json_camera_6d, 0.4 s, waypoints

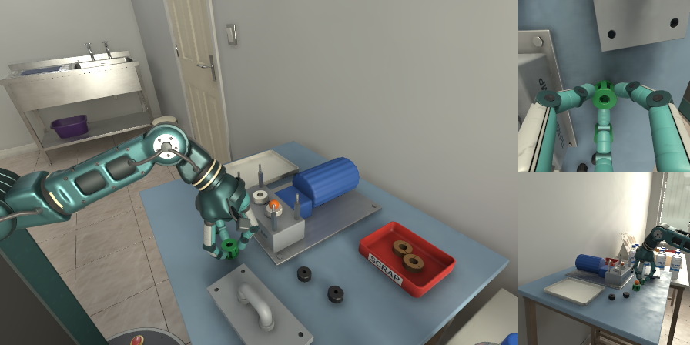R -60 145 543, 7 85 52, -100 5 5, 31, tips 0 -22 153, 21 12 153, -21 12 153. Base. Camera 435, -6 -85 -52
{"arm": {"position": [-0.060, 0.145, 0.543], "rotation": [-0.013, 0.526, -0.850, -0.998, 0.052, 0.047], "gripper": 0.031, "thumb": [0.000, -0.022, 0.153], "index": [0.021, 0.012, 0.153], "middle": [-0.021, 0.012, 0.153]}, "base": [0.000, 0.000, 0.000]}

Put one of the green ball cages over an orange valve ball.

{"arm": {"position": [-0.060, 0.138, 0.539], "rotation": [-0.013, 0.526, -0.851, -0.998, 0.052, 0.047], "gripper": 0.014, "thumb": [0.000, -0.012, 0.148], "index": [0.007, 0.004, 0.146], "middle": [-0.007, 0.004, 0.146]}, "base": [0.000, 0.000, 0.000]}
